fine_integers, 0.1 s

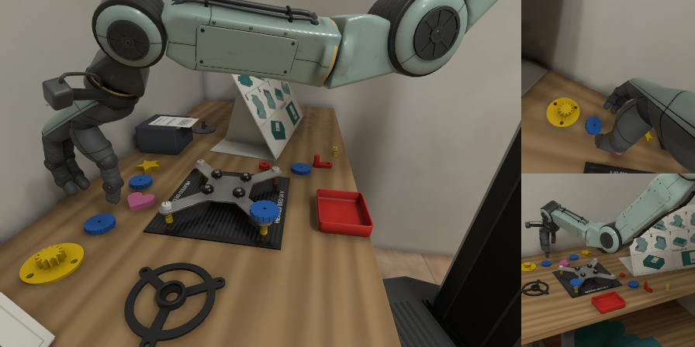R 805 -37 82, 0 1 -100, 84 -54 0, 58, tips 19 18 148, 30 94 150, 8 95 150, -13 48 79. Camera 611 375 317, -16 -86 -48, -99 17 2
80499,-3723,8209,-27524,-15057,-105,5804,1928,1767,14834,3044,9447,14977,841,9516,14980,-1326,4839,7855

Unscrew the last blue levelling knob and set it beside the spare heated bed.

77336,-3094,9496,-28448,-13224,29,5840,1938,1777,14836,3038,9439,14980,837,9513,14977,-1327,4849,7994
